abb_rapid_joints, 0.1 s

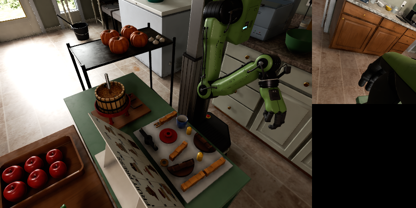R joints 16 18 131 -111 37, 480 -259 224, 9 6 -99, 82 -57 3, 33, tips 15 23 124, 24 71 126, 6 71 125, -10 40 66. Torso joints 721. Base. Camera 615 -897 771, -60 42 -68, 59 81 -2
MoveAbsJ [15.5,18.1,131.0,-111.3,37.2], vmax, fine, tool0;
g_MoveTo 32.7;
Set_thumb [14.8,23.1,124.5];
Set_index [23.6,70.8,125.8];
Set_middle [5.9,70.9,125.3];
Set_ring [-10.2,40.1,65.7];
Set_torso [721.4];
Set_base [0.0,0.0,0.0];

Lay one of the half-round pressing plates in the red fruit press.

MoveAbsJ [8.0,24.4,133.8,-110.1,50.4], vmax, fine, tool0;
g_MoveTo 32.8;
Set_thumb [14.6,23.2,124.6];
Set_index [23.6,71.0,125.9];
Set_middle [5.9,71.1,125.4];
Set_ring [-10.2,40.0,65.9];
